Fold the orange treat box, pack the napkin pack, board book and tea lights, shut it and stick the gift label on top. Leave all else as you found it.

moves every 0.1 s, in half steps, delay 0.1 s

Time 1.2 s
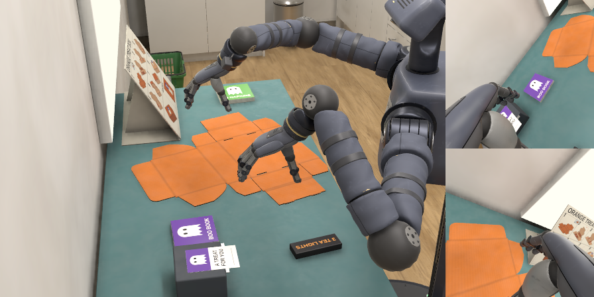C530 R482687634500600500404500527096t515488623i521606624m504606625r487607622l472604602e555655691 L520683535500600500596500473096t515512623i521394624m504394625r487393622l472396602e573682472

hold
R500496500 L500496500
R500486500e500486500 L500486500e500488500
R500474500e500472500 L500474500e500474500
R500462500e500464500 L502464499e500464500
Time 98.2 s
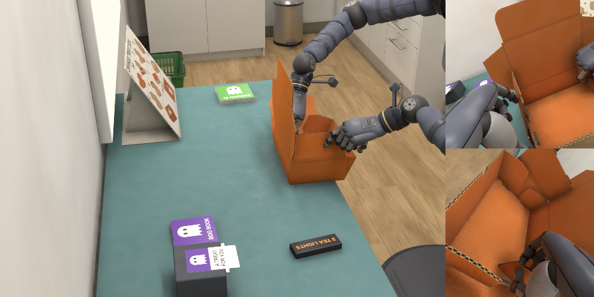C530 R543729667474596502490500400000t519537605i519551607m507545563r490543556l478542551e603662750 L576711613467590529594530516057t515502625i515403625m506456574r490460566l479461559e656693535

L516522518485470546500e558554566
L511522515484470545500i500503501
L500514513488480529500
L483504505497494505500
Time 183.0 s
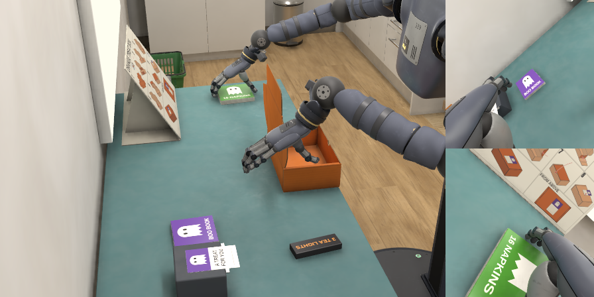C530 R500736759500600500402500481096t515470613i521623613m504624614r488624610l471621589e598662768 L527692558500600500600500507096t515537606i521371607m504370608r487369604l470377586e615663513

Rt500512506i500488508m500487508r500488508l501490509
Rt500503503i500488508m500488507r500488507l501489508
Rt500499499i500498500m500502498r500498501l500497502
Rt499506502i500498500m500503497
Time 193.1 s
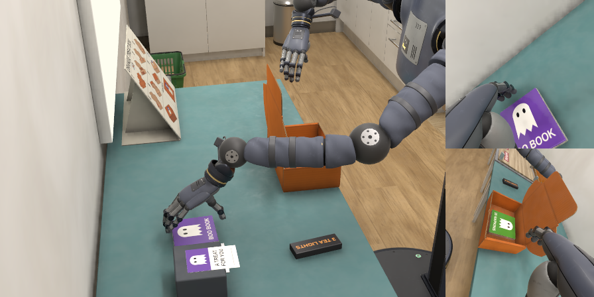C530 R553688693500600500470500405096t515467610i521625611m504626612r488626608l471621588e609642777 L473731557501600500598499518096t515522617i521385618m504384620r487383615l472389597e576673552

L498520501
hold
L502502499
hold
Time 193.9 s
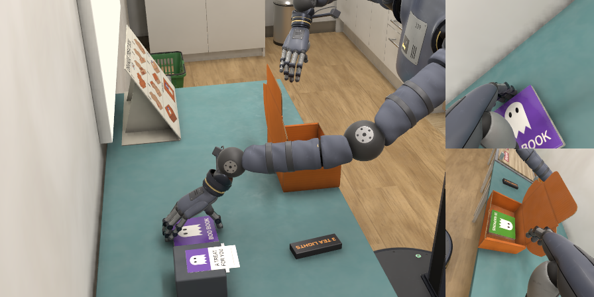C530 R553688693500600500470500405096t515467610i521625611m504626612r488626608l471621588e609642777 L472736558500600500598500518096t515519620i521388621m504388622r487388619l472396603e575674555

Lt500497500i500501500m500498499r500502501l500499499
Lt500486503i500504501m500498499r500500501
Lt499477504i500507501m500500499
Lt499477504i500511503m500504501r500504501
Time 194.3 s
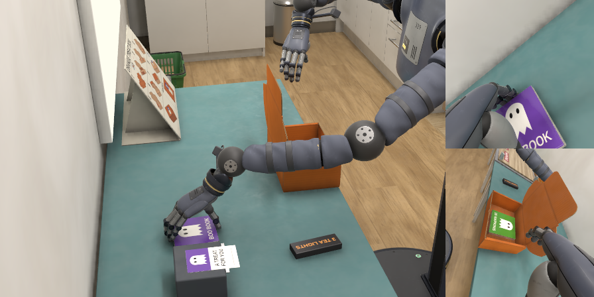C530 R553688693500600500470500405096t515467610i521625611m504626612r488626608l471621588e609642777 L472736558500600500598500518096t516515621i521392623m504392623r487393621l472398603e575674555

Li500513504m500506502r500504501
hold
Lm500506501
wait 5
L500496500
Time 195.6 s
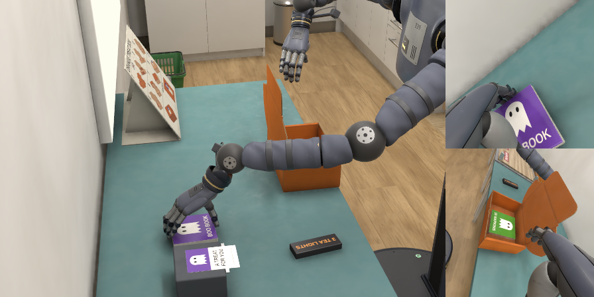C530 R553688693500600500470500405096t515467610i521625611m504626612r488626608l471621588e609642777 L472732558500600500598500518096t516512623i521390622m504391623r487392621l472397603e575673554

L535414504500512500500e531488436
L546406507500514500500e535488435
L550406508500516500500e533486442
L551406510502518499500e530480447
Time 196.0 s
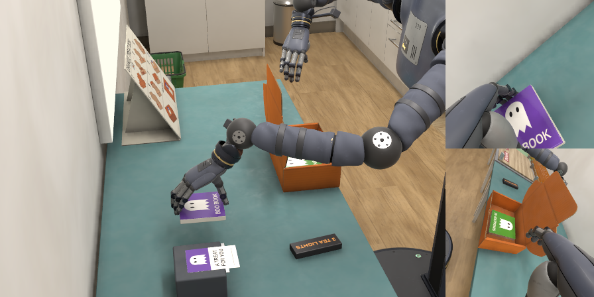C530 R553688693500600500470500405096t515467610i521625611m504626612r488626608l471621588e609642777 L480714559500600500600500509096t516512623i521391622m504392623r488392621l472397603e581671542

L553408511502518499500
L566424509501520498500
L578444510499522498500
L592464507500526500500
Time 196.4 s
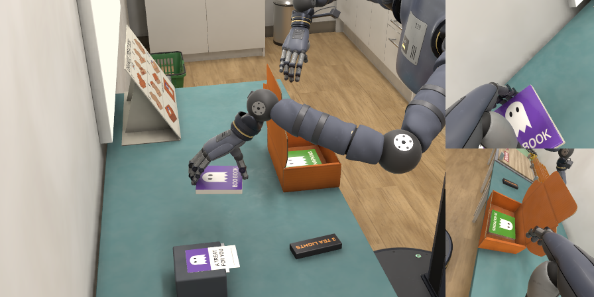C530 R553688693500600500470500405096t515467610i521625611m504626612r488626608l471621588e609642777 L493697561500600500600500495096t515512623i521391622m504392623r488392621l472397603e588667531

L602478506502528499500
L605484508501528498500
L605484510501528498500
L605482510501526498500
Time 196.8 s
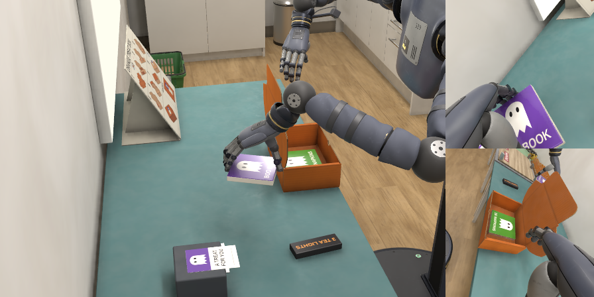C530 R553688693500600500470500405096t515467610i521625611m504626612r488626608l471621588e609642777 L515692562500600500597500475096t515512623i521391622m504392623r488392621l472397603e603666519

L605484508502526499500
L605484508502528499500e585446455
L605482508499528498500
L605482510499528498500
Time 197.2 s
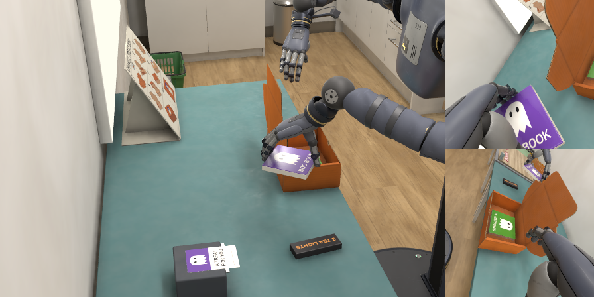C530 R553688693500600500470500405096t515467610i521625611m504626612r488626608l471621588e609642777 L538688564500600500590500456096t515512623i521391622m504392623r488392621l472397603e621658509

L599486516502530499500
L574490536502536499500t498482503i499515504
L548496561501546498500
L523502583501554498500
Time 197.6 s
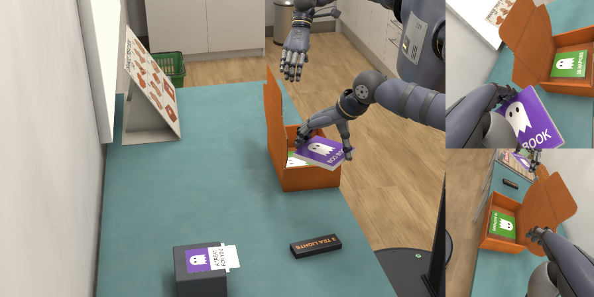C530 R553688693500600500470500405096t515467610i521625611m504626612r488626608l471621588e608642777 L557686570500600499576500435096t515512623i521391622m504392623r488392621l472397603e636643504

L506508596502556499500
L501508600500558500500
L501508600500556500500
L496518597500546500500
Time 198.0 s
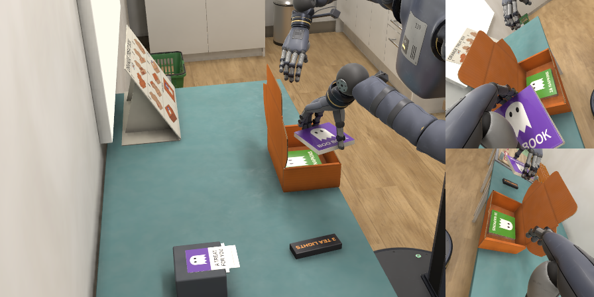C530 R553688693500600500470500405096t515467610i521625611m504626612r488626608l471621588e609642777 L559688591500600500541500409096t515513623i521391622m504392623r488392621l472397603e620660510

L491532595500532500500
L481542589502520499500
L476550587502512499500
L476554585501508502500
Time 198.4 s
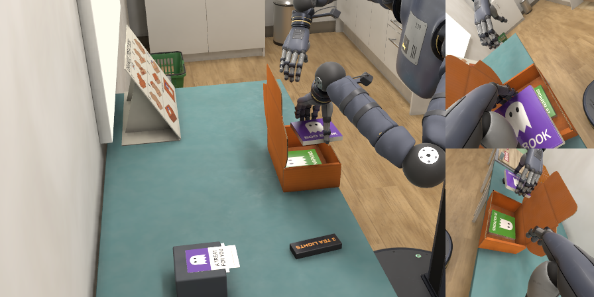C530 R553688693500600500470500405096t515467610i521625611m504626612r488626608l471621588e609642777 L556695611501600500520500402096t515513623i521391622m504392623r488392621l472397603e601672524

L476552585501508502500t498483503m501507502
L477548576500506500500
L482540564500506500500
L489528545
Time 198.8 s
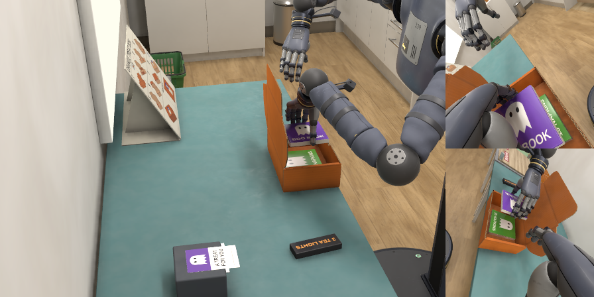C530 R553688693500600500470500405096t515467610i521625611m504626612r488626608l471621588e609642777 L551707629501600499514499401096t515513622i521391623m504392624r488392621l472397603e591681539

L494516527502502501500
L497508511
hold
hold
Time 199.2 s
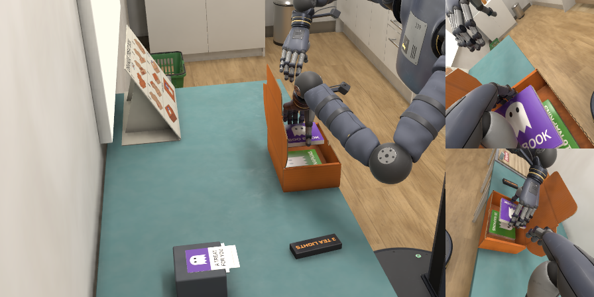C530 R553688693500600500470500405096t515467610i521625611m504626612r488626608l471621588e609642777 L549710634500600500512500401096t515513622i521392623m504392624r488392621l472397603e589683545

hold
L501522496
L502548493500502500500
L503558495
L502558499
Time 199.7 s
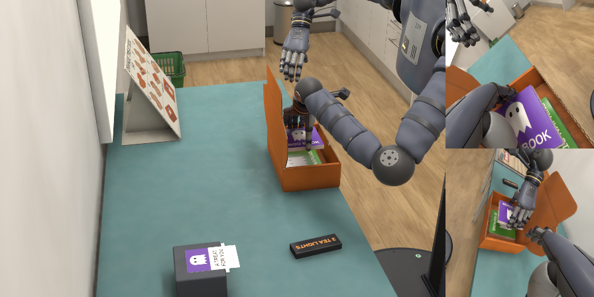C530 R553688693500600500470500405096t515467610i521625611m504626612r488626608l471621588e609642777 L550715634501600500512500401096t515513622i521392623m504392624r488392621l472397603e591685545

L500558500t499483503i500515504m500506501r500504501
L500554500
L500538500
L500520500t500488502i499511503m500505500r500503501l500501501
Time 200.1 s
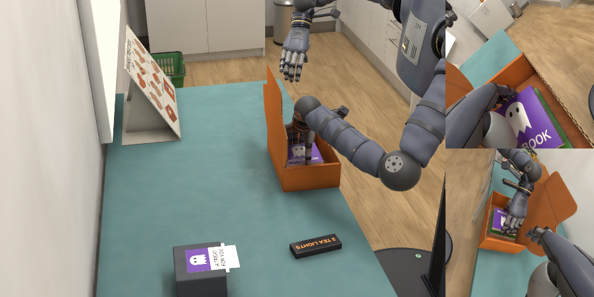C530 R553688693500600500470500405096t515467610i521625611m504626612r488626608l471621588e609642777 L550728634501600500511500401096t515513622i521392623m504392624r488392621l472397603e595689545

Lt500496501i500504501m500502500r500501500l500500501
L502504499t500501500i500499500m500499500r500499500l500499499
Lt500502499i500498499m500498499r500498499l500496498
Lt500502499i500497498m500497498r500497498l499494496
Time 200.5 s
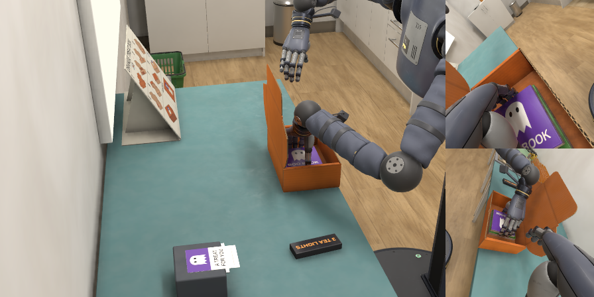C530 R553688693500600500470500405096t515467610i521625611m504626612r488626608l471621588e609642777 L549730634500600500511500401096t515515622i521390622m504391624r488391621l472398604e595690546

Lt500502499i500496497m500496497r500495497l500494496
Lt500510495i500489492m500488493r500489493l499487490
Lt499510494i500492494m500491494r500492495
Lt499506496i500497498m500497498r500497498l499493494
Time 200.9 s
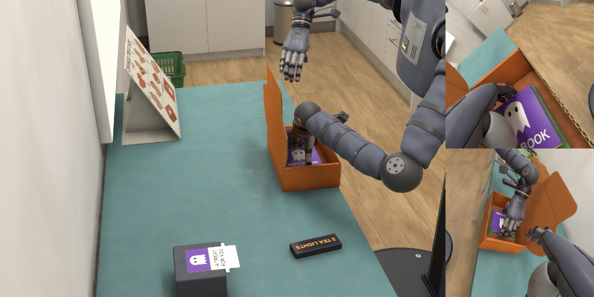C530 R553688693500600500470500405096t515467610i521625611m504626612r488626608l471621588e609642777 L550731634500600500511500401096t515519620i521384618m504385620r487385617l472392600e596690546

Lt500501499i500502502
Lt501499500
hold
hold
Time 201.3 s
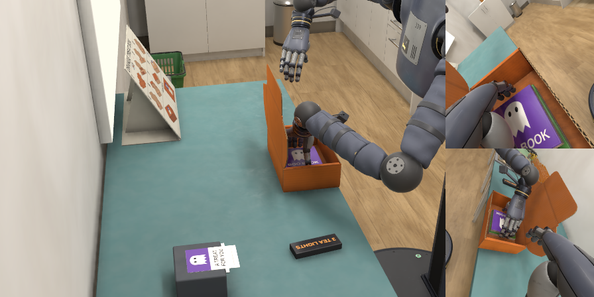C530 R553688693500600500470500405096t515467610i521625611m504626612r488626608l471621588e609642777 L550731634500600500511500401096t515525616i521382617m504382618r487382615l472388596e596690546

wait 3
L500454500t500503498i500497498m500497498r500497498l500496497
L501412498
L505410484500496500500r500497498l500496496
L512428465500490500500l499496497
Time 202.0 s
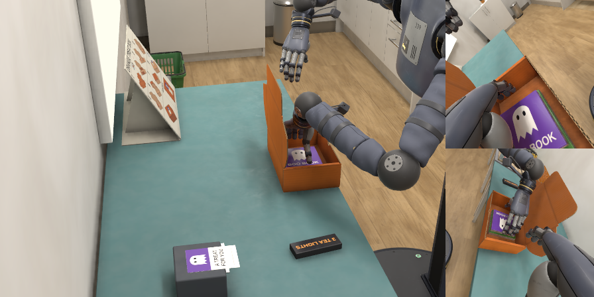C530 R553688693500600500470500405096t515467610i521625611m504626612r488626608l471621588e609642777 L550721633500600500511500401096t516527615i521380616m504379616r487379613l472386595e593687545

L519450438500482500500
L525472417500474500500
L528490406500468500500
L527498402500464500500
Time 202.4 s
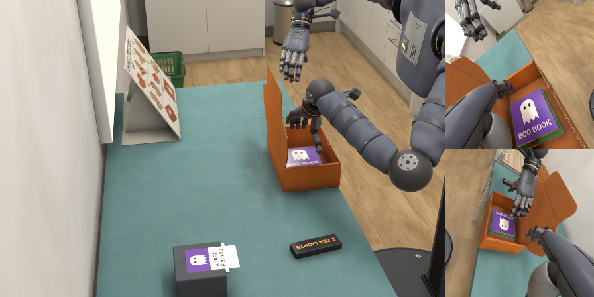C530 R553688693500600500470500405096t515467610i521625611m504626612r488626608l471621588e609642777 L553710621500600500525500403096t516527614i521379615m504379616r487378612l471382592e599682533

L524504401499458498500
L522510399499452498500
L522514399500450500500
L522514399500450500500
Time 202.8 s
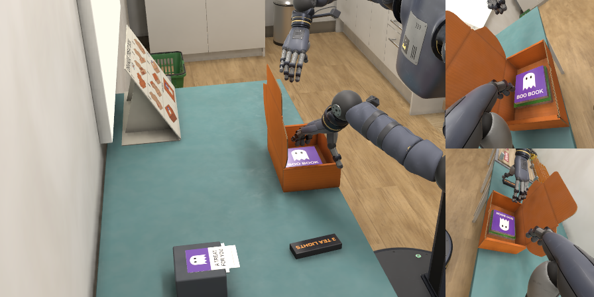C530 R553688693500600500470500405096t515467610i521625611m504626612r488626608l471621588e609642777 L559710599500600500554500416096t516527614i521379615m504379616r487378612l471382591e620673516

L519512404498450499500
L514512416498448499500
L506512438500446500500
L497512455500444500500
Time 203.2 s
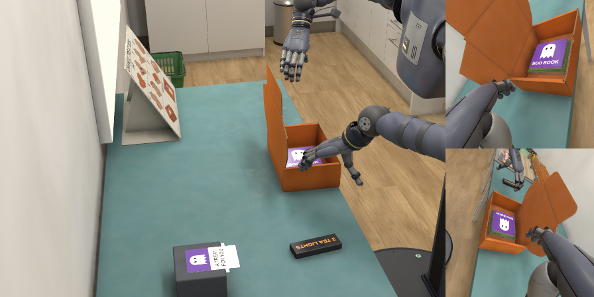C530 R553688693500600500470500405096t515467610i521625611m504626612r488626608l471621588e609642777 L563713578500600500582500443096t516527614i521379615m504379616r487378612l471382591e637656506

L493512469500444500500
L490510474500442500500
L489510476500442500500e496544514
L489510478500444500500e493552519
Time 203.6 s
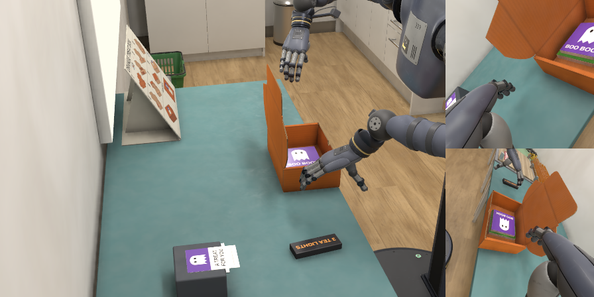C530 R553688693500600500470500405096t515467610i521625611m504626612r488626608l471621588e609642777 L562716570500600501598500482096t516527614i521379615m504379616r487378612l471382591e641656507

L490510482498450499500e487554521
L493508485498456499500e487550521
L495506489500468500500e493536517
L496504493500482500500e497522509
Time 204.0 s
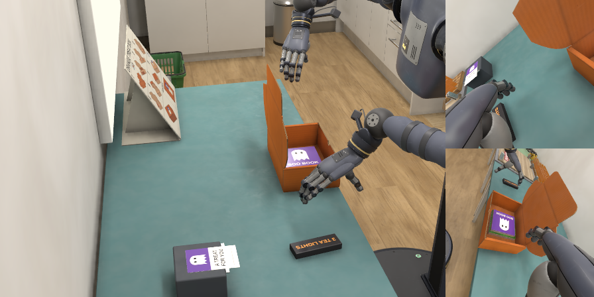C530 R553688693500600500470500405096t515467610i521625611m504626612r488626608l471621588e609642777 L559718566500600500598500521096t516527614i521379615m504379616r487378612l471382591e639667511

hold
L500500500500498500500
hold
hold
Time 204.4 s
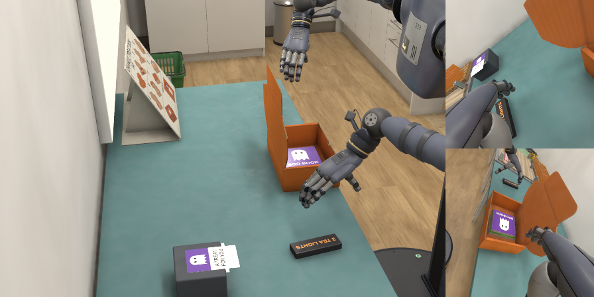C530 R553688693500600500470500405096t515467610i521625611m504626612r488626608l471621588e609642777 L559718565500600500596500530096t516527614i521379615m504379616r487378612l471382591e638670512

L486512473
L471524446
L468528435
L468528437
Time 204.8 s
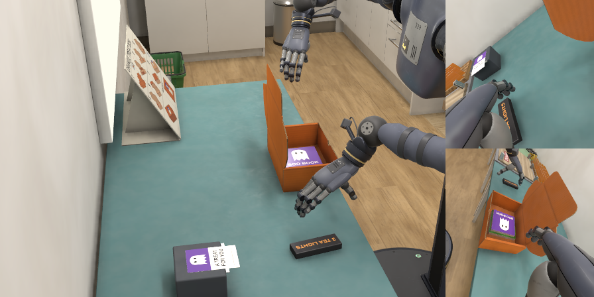C530 R553688693500600500470500405096t515467610i521625611m504626612r488626608l471621588e609642777 L555721557500600500596500529096t516527614i521379615m504379616r487378612l471382591e639667511

L469530438
L470534442
L476544455
L485550471
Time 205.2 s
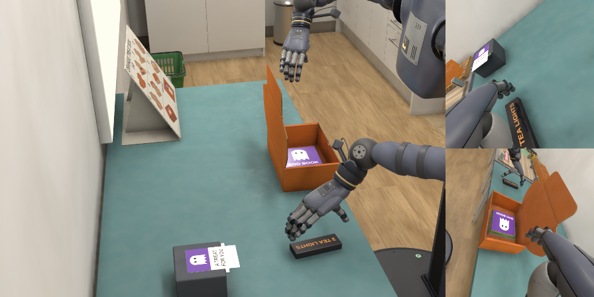C530 R553688693500600500470500405096t515467610i521625611m504626612r488626608l471621588e609642777 L548729544500600500596500529096t516527614i521379615m504379616r487378612l471382591e640664509

L493540485
L498520494
L500508500
hold
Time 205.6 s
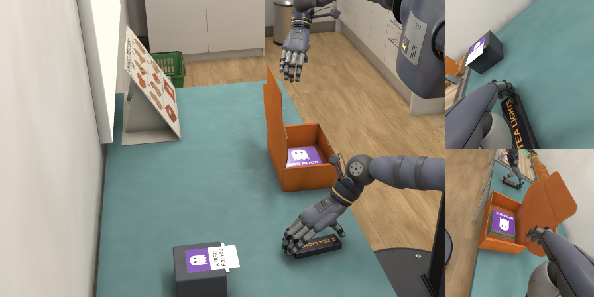C530 R553688693500600500470500405096t515467610i521625611m504626612r488626608l471621588e609642777 L547736541500600500596500529096t516527614i521379615m504379616r487378612l471382591e640668511

hold
Lt500497502i500506504m500504503r500505503l500503503
Lt500488507i500513508m500512508r500513508l501510508
Li500513508m500512508l501511509
Li500506504m500512506r500511506l500511508
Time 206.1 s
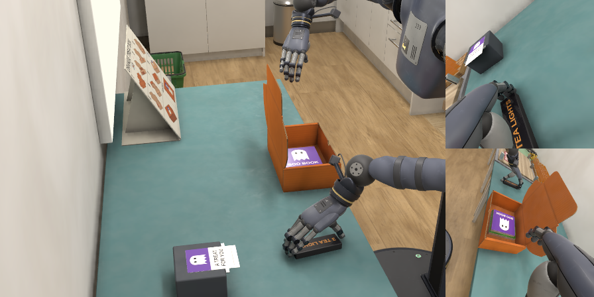C530 R553688693500600500470500405096t515467610i521625611m504626612r488626608l471621588e609642777 L547736541500600500596500529096t515523617i521385619m504383619r487384616l472386595e640668511

Lt500499500i500505501m500498498r500501500l500503502
Lt499495501i500507502r500501500
Lt499489503i500509502m500498497
Li500508502m500502500
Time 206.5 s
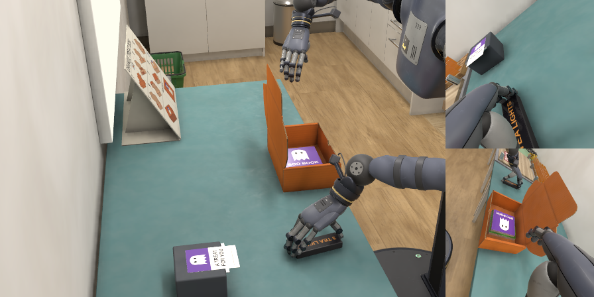C530 R553688693500600500470500405096t515467610i521625611m504626612r488626608l471621588e609642777 L546736541499600500596501529096t516523618i521387621m504387622r487390619l472396602e640668511

Lt499492502r500502501
Lt499495501i500509503r500504501
Lt498496501r500505502
hold
hold
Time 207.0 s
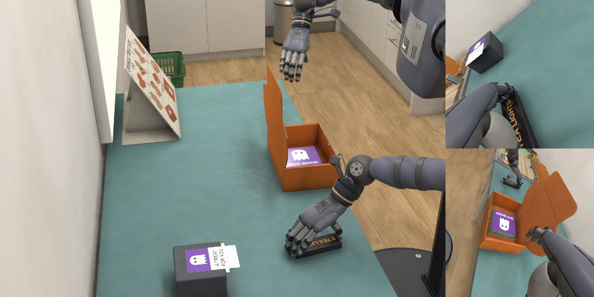C530 R553688693500600500470500405096t515467610i521625611m504626612r488626608l471621588e609642777 L547736541500600500596500529096t516519619i521387620m504388621r487389619l473396602e640668511

hold
L500494500
L500486500
L500474500
L501460504
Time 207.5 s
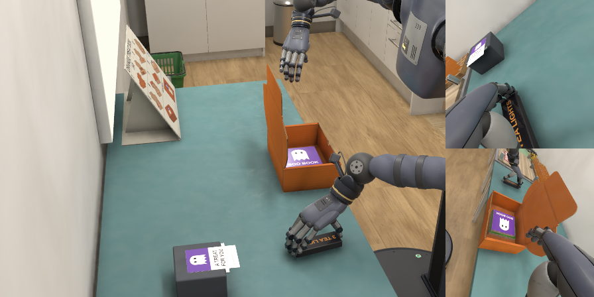C530 R553688693500600500470500405096t515467610i521625611m504626612r488626608l471621588e609642777 L547734541500600500596500529096t516519619i521387620m504388621r487389620l473396602e640667511

L510442520500512500500r501505502
L520430538500524500500
L528432552500534500500
L533444559500540500500t498496501r500506502
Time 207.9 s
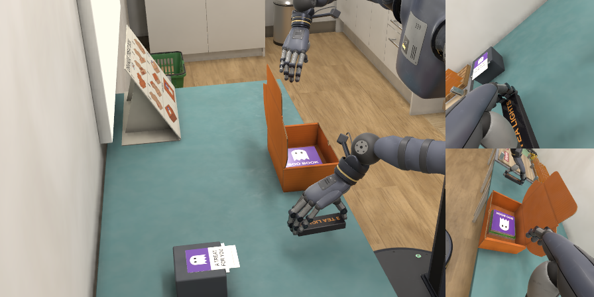C530 R553688693500600500470500405096t515467610i521625611m504626612r488626608l471621588e609642777 L550721547500600500598500518096t516519619i521387620m504388621r488389620l473396602e640659507

L533462561500546500500
L533474561499552498500
L533480559501556498500
L533484559502556499500
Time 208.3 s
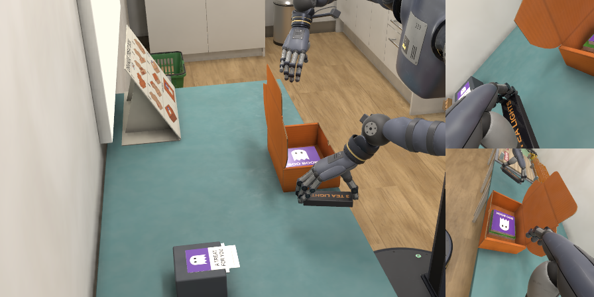C530 R553688693500600500470500405096t515467610i521625611m504626612r488626608l471621588e609642777 L557713560500600499598500481096t516519619i521388621m504388621r487390620l473396602e641649505

L529484562502554499500
L525486570502552499500
L514490579500546500500
L500492590500542500500
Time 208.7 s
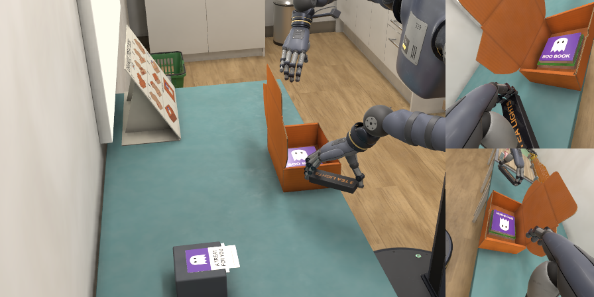C530 R553688693500600500470500405096t515467610i521625611m504626612r488626608l471621588e609642777 L563710575500600500583500444096t516519619i521388621m504388621r487390620l472395602e640649505

L494494596500542500500
L492496597500542500500
L492496598502540499500
L492494598502540499500
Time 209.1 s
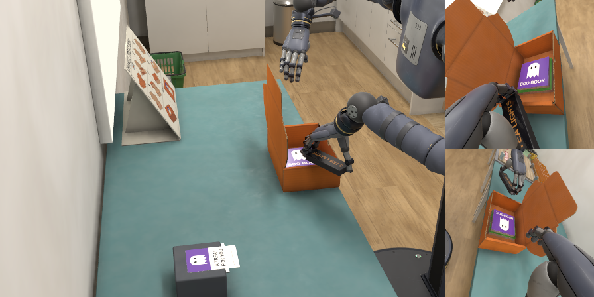C530 R553688693500600500470500405096t515467610i521625611m504626612r488626608l471621588e609642777 L562709596500600500560500420096t516519619i521388621m504388621r487390620l472395602e627670513

L492494597500540500500
L489496595500540500500
L482500591500538500500
L469502585501534502500t497496501i500507502r500506502
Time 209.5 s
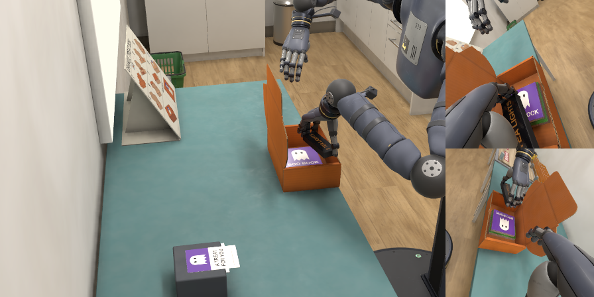C530 R553688693500600500470500405096t515467610i521625611m504626612r488626608l471621588e609642777 L560708618501600500533500406096t516519619i521388621m504388621r487390620l472395602e607682527

L459506571502526501500
L456508553502520499500
L464508534500512500500
L477504520501506502500
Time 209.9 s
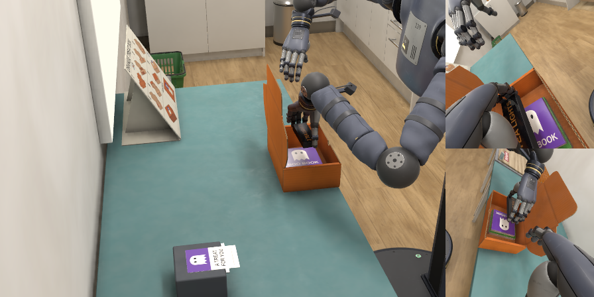C530 R553688693500600500470500405096t515467610i521625611m504626612r488626608l471621588e609642777 L551710632501600500515500401096t515520619i521389620m504388621r487390620l472395602e592685542

L490502509
L499500502
hold
hold
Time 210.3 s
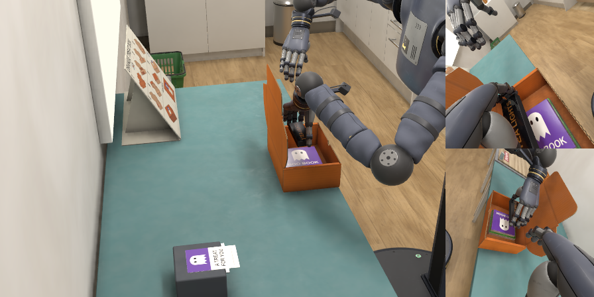C530 R553688693500600500470500405096t515467610i521625611m504626612r488626608l471621588e609642777 L549710634500600500513500401096t515520619i521389620m504389621r487390620l472395602e590685546

L499530498
L498560499500502500500
L499572498
L499566498
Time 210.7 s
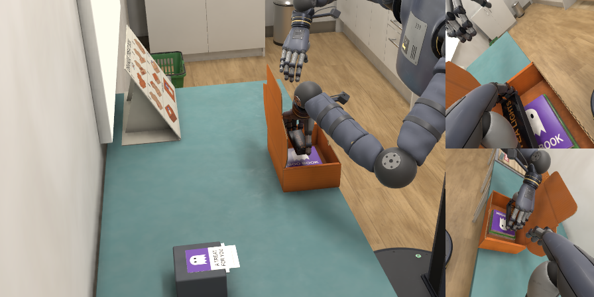C530 R553688693500600500470500405096t515467610i521625611m504626612r488626608l471621588e609642777 L549719634500600500512500401096t515520619i521389620m504389621r487390620l472395602e592687546

L500546500
L500524500t502497501i500504502r500504501l500499500
Lt499499501i500501501r500501500
Lt499501499i500500499m500499499r500499500
